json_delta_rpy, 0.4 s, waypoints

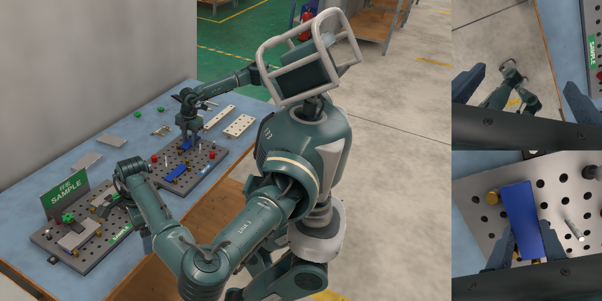R 497 -264 53, -1 0 -100, -98 21 1, 35. L 373 349 195, 0 0 -100, 72 -70 0, 110. Base. Camera -1 888 941, 22 -77 -60, -95 -31 5

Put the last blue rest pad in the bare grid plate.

{"right": {"position": {"x": 0.1, "y": 0.0, "z": -8.6}, "rotation": {"roll": -0.2, "pitch": 0.3, "yaw": 0.5}, "grip": 0.00}, "left": {"position": {"x": -0.2, "y": 0.0, "z": -0.2}, "rotation": {"roll": -0.1, "pitch": 0.1, "yaw": -0.1}}, "base": {"forward": -0.4, "left": -0.3, "turn_left": 0.0}}
